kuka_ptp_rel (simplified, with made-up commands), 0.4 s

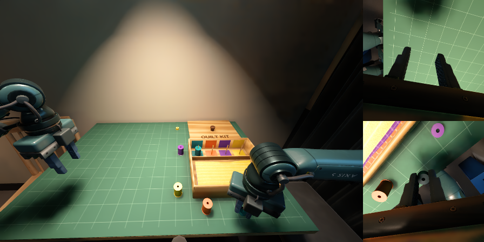R joints 88 58 -93 142 -95 88 114, 284 -183 856, 0 0 -100, -50 -87 0, 19. L joints 121 74 -108 117 -77 97 133, 373 335 966, -1 0 -100, 100 1 -1, 44. Torso joints 309. Base. Head -1 31. Camera 119 -1 1260, 86 -1 -52, -2 -100 0

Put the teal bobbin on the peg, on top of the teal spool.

R: PTP_REL {A1 4.56, A2 -1.50, A3 4.90, A4 -2.50, A5 8.30, A6 3.65, A7 -0.94}
R: GRIP(15.9)
